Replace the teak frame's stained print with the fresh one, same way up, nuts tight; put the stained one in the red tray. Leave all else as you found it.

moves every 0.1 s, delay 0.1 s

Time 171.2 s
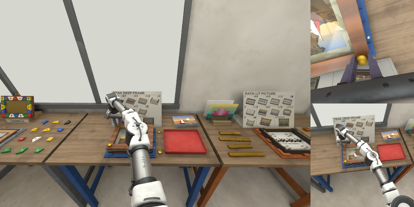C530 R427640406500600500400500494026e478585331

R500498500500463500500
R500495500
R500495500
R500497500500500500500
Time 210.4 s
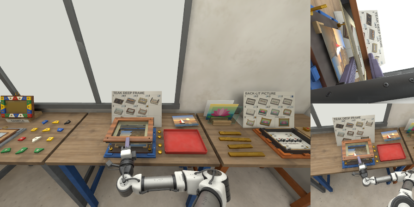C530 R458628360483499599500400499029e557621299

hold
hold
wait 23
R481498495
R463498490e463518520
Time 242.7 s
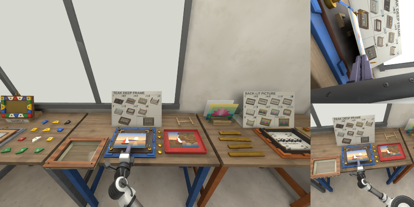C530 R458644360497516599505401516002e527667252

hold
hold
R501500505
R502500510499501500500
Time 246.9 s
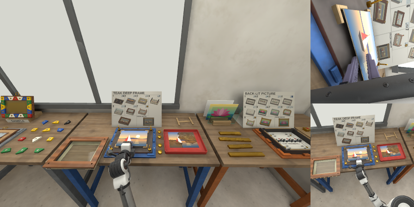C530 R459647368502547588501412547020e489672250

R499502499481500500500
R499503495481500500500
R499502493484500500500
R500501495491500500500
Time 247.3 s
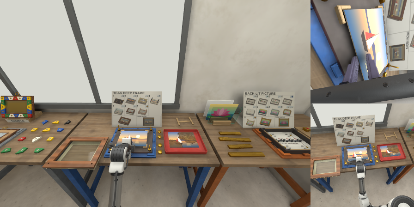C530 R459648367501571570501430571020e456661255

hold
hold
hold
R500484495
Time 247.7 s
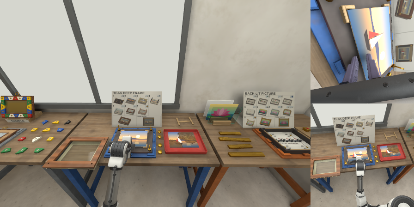C530 R458649367501575567501433575020e454660256

R498470489500500500520
R491467485502500500500
R483475483505499500500
R468486479509498501500e513511477
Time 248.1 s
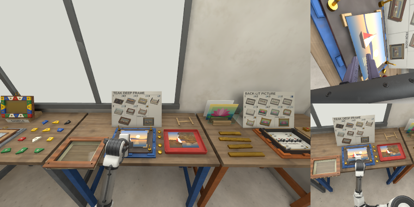C530 R456638362501573568501432573020e450657257

R456496476512497501500e530521469
R449501474514497501500e539523470
R448502474514497502500e541520477
R448503474514496502500
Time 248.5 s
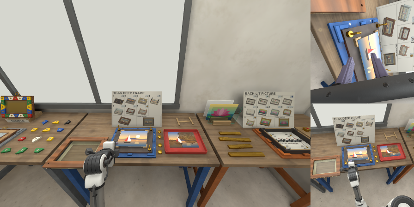C530 R436636351497558581500419558040e463666244

R448503474514496502500
R448502473514496501500
R448501473514496501500
R448501472514496502500
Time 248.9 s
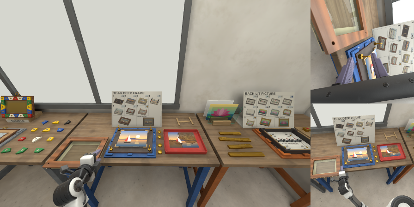C530 R417637341492543590499410543040e472669241

R449502473514496502500
R449502473514496502500e495498484
R451504475514497501500e490496482
R457510479513497501500e493497487
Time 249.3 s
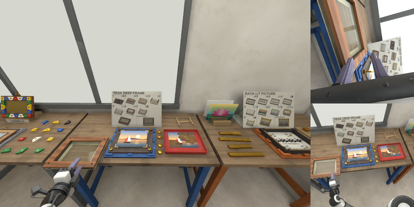C530 R394638329486522597500402522040e472668234

R466516486511498501500e498499495
R475523493509498500500
R480527497509499500500
R483530499508500500500e497498496
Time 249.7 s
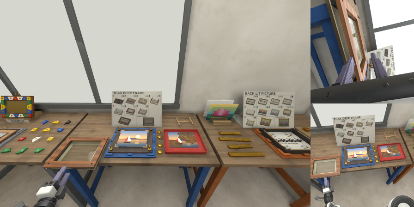C530 R382647325484507598500400507040e471668233

R485528500507500500500e495497495
R490519500504499500500
hold
hold
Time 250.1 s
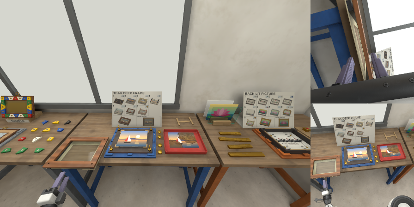C530 R378655325483501599500400501040e470667232

hold
R499500505500500500495
R499500511
R498499514
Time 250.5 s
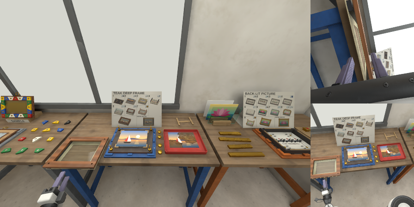C530 R377655327483501599500400501040e469667232

R498499513
R498500513
R498500514
R498500514
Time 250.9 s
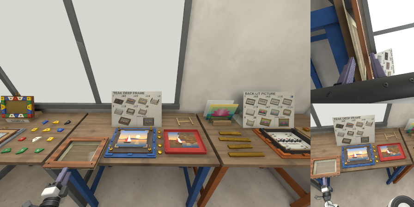C530 R377654332483501599500400501035e466666232

R498500513
R498500510
R499500506
hold
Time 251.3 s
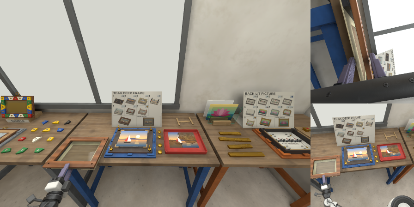C530 R376654337483501599500400501035e463665233

hold
R500500500500500500482
hold
hold
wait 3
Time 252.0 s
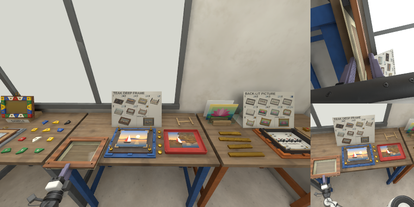C530 R376654337483500599500400500029e463665233

hold
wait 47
R500493499501500500500
R500485500503500500500
R500476500
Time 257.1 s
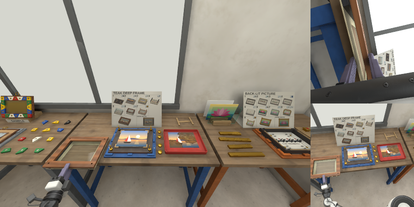C530 R376654337483501599500400501029e462665232

R500471500505500500500
R500469499e494498499
R500468499e493497499
R500467500e491495498
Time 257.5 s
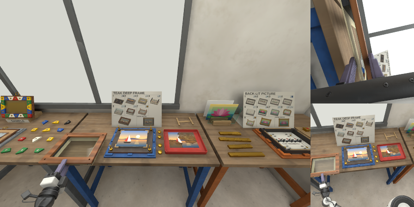C530 R376641337483499599500400499029e459663231

R502467500e491495497
R507470502e496498498
R514476504e502502501
R528485508e516509505
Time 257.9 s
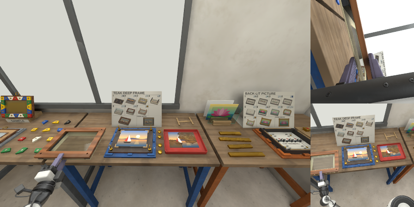C530 R377631338483499599500400499029e456661229

R540493511e530515510
R547497514e538518516
R547498514e541517520
R547498514e544516524
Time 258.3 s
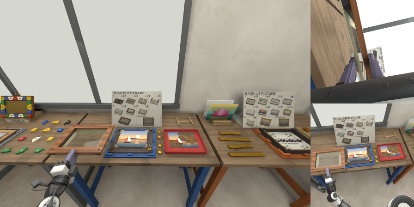C530 R393629342482499598500400499029e466666232

R547497514e549514530
R547498514e556511537
R547498515e562506544
R547497515503501500500e566499548
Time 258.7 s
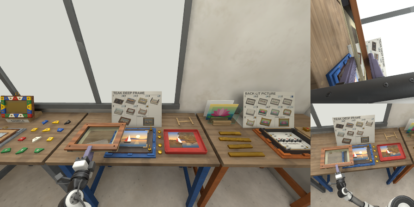C530 R412629347482500598500400500029e486672243

R549499515
R547497514
R548498515
R548498515e555484514
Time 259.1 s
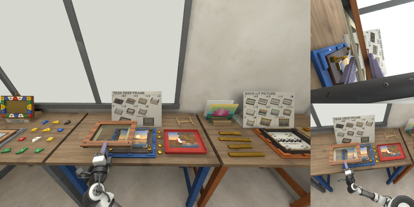C530 R431629353482500598500400500029e512670261

R547498514
R546498514
R544499513
R534505510
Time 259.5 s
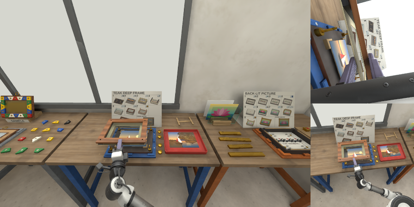C530 R452629359482499598500400499029e539660265

R521511506
R509509502
R503502501502501500500
hold
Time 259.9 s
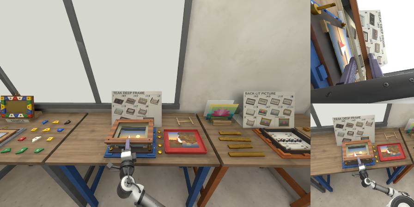C530 R457633360483499599500400499029e545657263

hold
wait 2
R500498499
R500499498503500500500
R500500498
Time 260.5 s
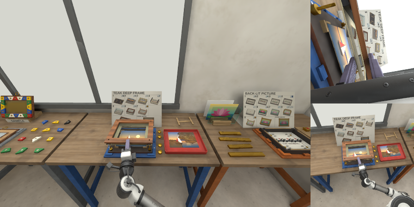C530 R457633360484499599500400499029e545657263

R500500498504499500500
R500500498
R500502499
R500503499
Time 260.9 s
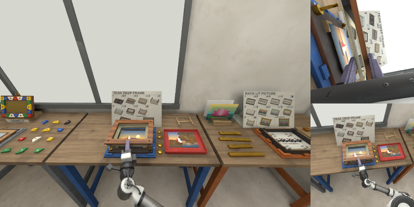C530 R457634359483498598500400498029e546657262

R500504500e498502494
R500504500e498502495
R500504500
R500504500
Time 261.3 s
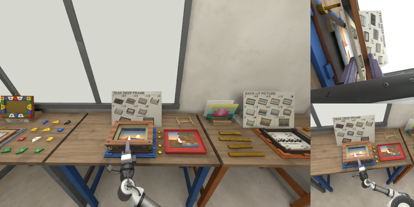C530 R457636359483498598500400498029e545657261

R500503500
R500503500
R501503500
R501503500
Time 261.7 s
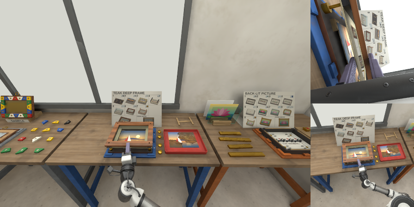C530 R457639359483498598500400498029e546657260

R500503500
R499504500
R499504500
R500504499
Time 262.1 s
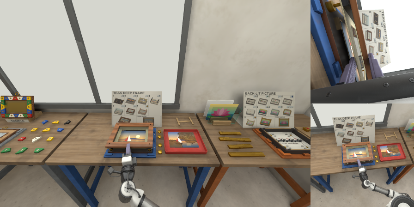C530 R457641359483498599500400498029e546657260

R500503499
R500503500
R500503500
R500504500
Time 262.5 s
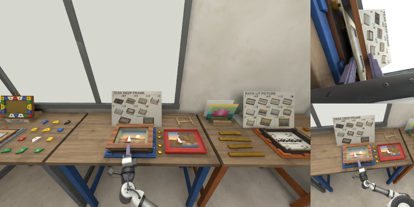C530 R457643359483498598500400498029e546657260

R501503500499501500500
R501502500497501500500
hold
hold
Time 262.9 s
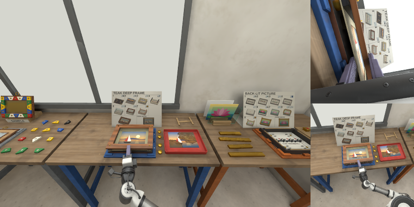C530 R457645359483500599500400500029e546657260

R500501500
hold
hold
hold
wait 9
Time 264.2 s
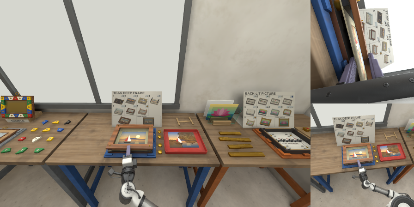C530 R457645359483500599500400501029e546657260

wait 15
R500499500500501499510
R500499500500501499506
hold
hold
R501501498500500500500
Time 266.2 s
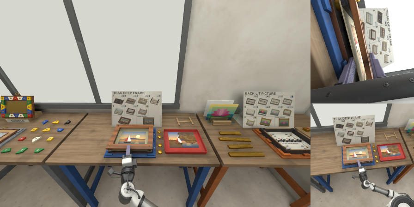C530 R457645359484501599500400501039e546657260

R502501492
R503500485
R503499481
R503497482e507496492
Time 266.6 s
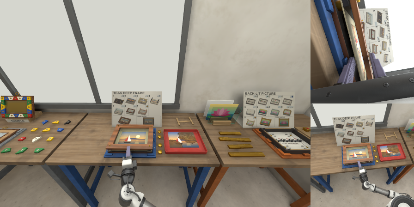C530 R458645356483501599500400501035e548656259

R502491487503500500500e505498493
R502481492506500500500
R501472497508500500500
R502467504506500500505
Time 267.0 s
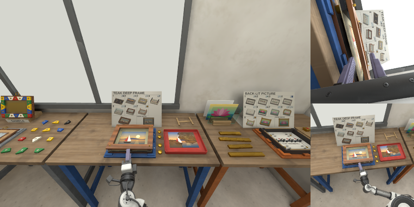C530 R459639350483495599500400495035e551655257

R508471518495501502500
R515479530481501504500
R524490534472501505500
R530498531468501506500
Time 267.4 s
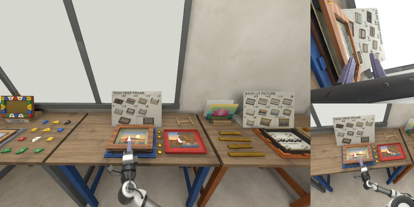C530 R462630357485503599503400503039e548656261

R535503522465503506500
R537506512464504506500
R538506503464506505500
R539505498464507504500e509473538
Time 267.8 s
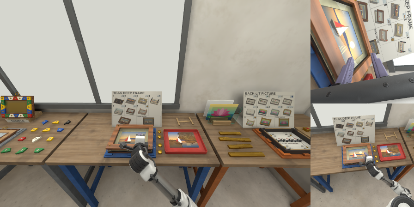C530 R476630367486547587511413549040e546653273

R538505494464508503500e512468537
R539505492465509502500e522458532
R538506491465510501500e529449527
R536507490466511500500e531444522
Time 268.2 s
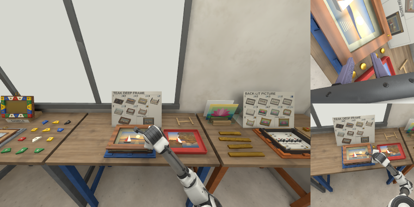C530 R491633365491583555522448582040e552640288

R530514490469511499500e525451516
R524523491472510497500e518461511
R515537493477508497500e513470506
R507546495484506498500e510477502
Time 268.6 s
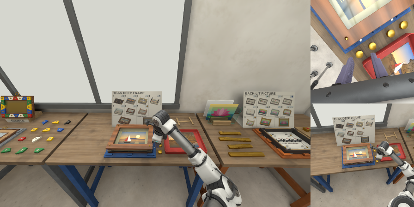C530 R504638361498599515535487593040e562620294

R502535497491503499500e506488500
R501515499e503494500
hold
hold
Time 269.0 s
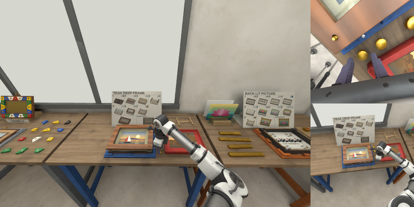C530 R506652360500600499539501592040e565614295

R500504500500492500500e505488500
R500509500500485500500e509477501
R501512500500487500500e509478500
R500513500e505490499
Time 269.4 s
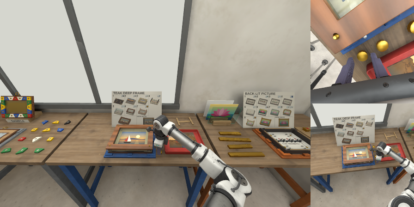C530 R506653360500600499530501595040e567609295

R500510500500498500500e503496498
R500506500e501501498
Re500502499
R500501500
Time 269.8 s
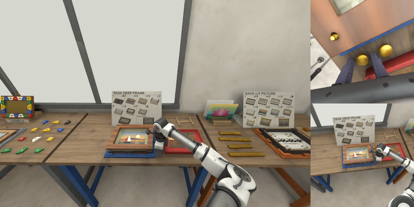C530 R506657360501600499524501597040e568607295

hold
R500500500500500501481
hold
hold
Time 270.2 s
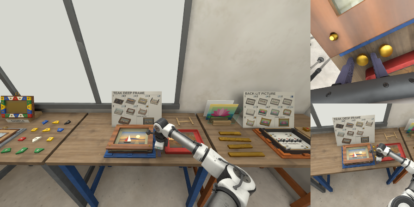C530 R506658360500600499524501597040e568607295

hold
hold
hold
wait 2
R500480500500497500500
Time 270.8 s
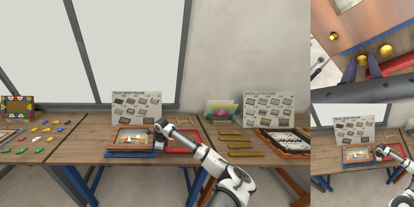C530 R506657360500600499524501597026e568607295

R500461500500490500500
R500455501501473500500e503471507
R499462501500455500500e504461507
R498466501500444500500e504458505
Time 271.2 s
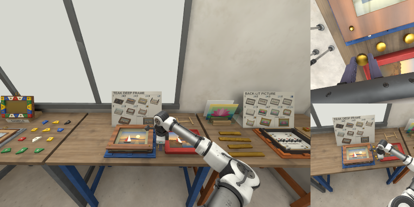C530 R506644360500600500498500600026e569601296

R497468501500442501500e501469504
R492473500500441501500e497481506
R486479500500441500500e492487511
R478486501500441500500e488492515
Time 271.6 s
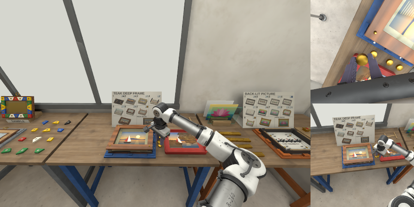C530 R504632360500600499425500566026e569588299

R471492502500441501500e486494517
R470498501500441501500e483498518
R472502501500441500500e486502515
R481504501500442501500e490502510
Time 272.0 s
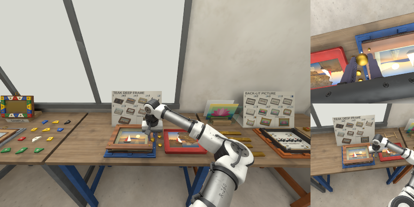C530 R493629360500600499401500489026e564586305

R491509500500445501500e496505504
R498505500500464501500
R499502500
hold
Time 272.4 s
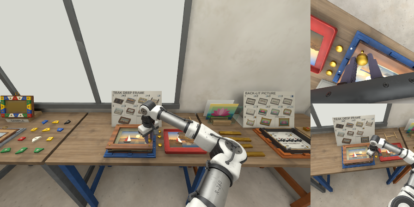C530 R489631360500600499426499433026e561586308

hold
R500507500
R500514500
R500518500
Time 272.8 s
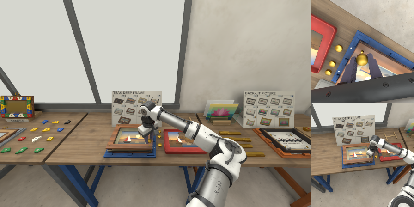C530 R489632360500600499426499433026e561586308

R501516500
R501512500
R500507500
R500505500
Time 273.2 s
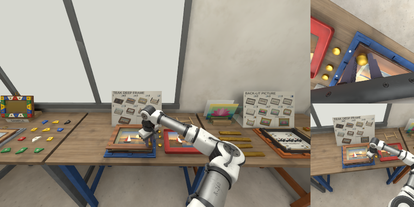C530 R489638360500600499426499433026e561590307

R500504500
R500503500
R500501500500499499500
hold
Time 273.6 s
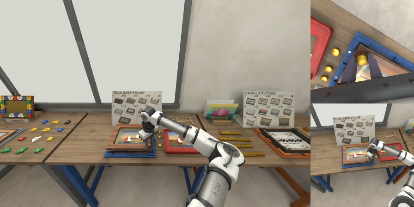C530 R489640360500600499426499433026e561591307

R500500500500500500500
R500500500500504500500
R500501500500525500500
R500502500500548500500e499502500
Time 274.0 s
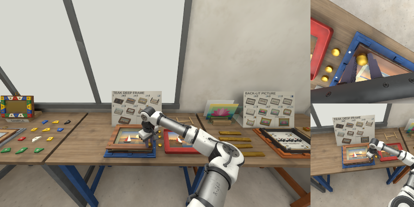C530 R489640361500600499418500442026e561591307

R500502500500560499500
R500502500500563499500
R500502500500563499500e498505501
R499502500500563500500
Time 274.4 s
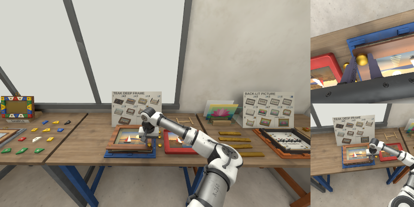C530 R489641361500600499401500514026e561593307

R499502500500563499500e500503500
R499502500500563499500
R499502500500563500500
R498502500500563500500e501502499
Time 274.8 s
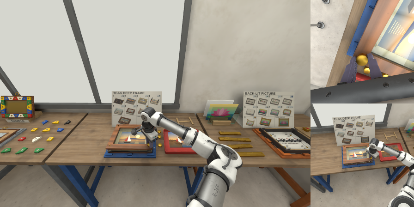C530 R489640361501600499449501586026e561594307

R498502500500563500500e502489500
R498502500500563500500e502489500
R498502501500563500500
R498502501500563500500e498505501
